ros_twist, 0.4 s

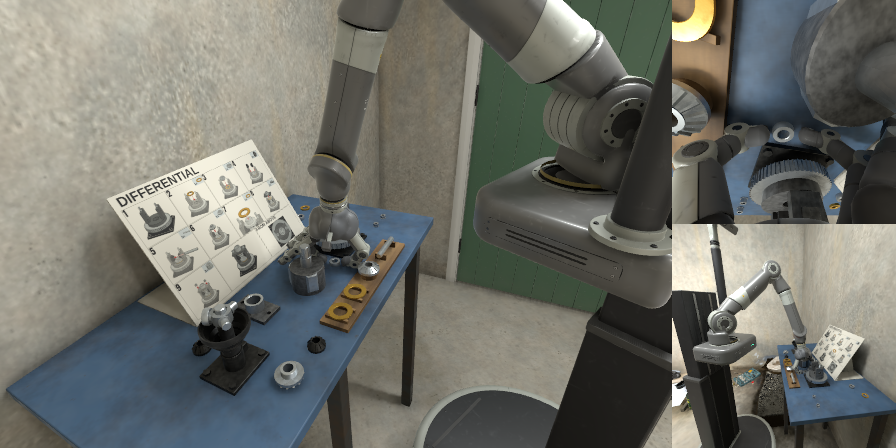R 464 241 6, 18 -7 -98, 76 64 10, 35, tips 0 -30 157, 30 124 157, 0 28 160, -30 122 159. Base. Camera -151 677 520, 71 -52 -47, -62 -78 -7

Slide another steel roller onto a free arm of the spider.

twist: {linear: {x: 0.000, y: 0.000, z: 0.000}, angular: {x: 0.00, y: 0.00, z: 0.00}}
gripper: {position: 0.025}
thumb: {thumb_x: 0.000, thumb_y: 0.012, thumb_z: 0.000}
index: {index_x: 0.000, index_y: 0.000, index_z: 0.000}
middle: {middle_x: 0.000, middle_y: -0.013, middle_z: 0.000}
ring: {ring_x: 0.000, ring_y: 0.000, ring_z: 0.000}
cmd_vel: {linear: {x: 0.000, y: 0.000}, angular: {z: 0.000}}
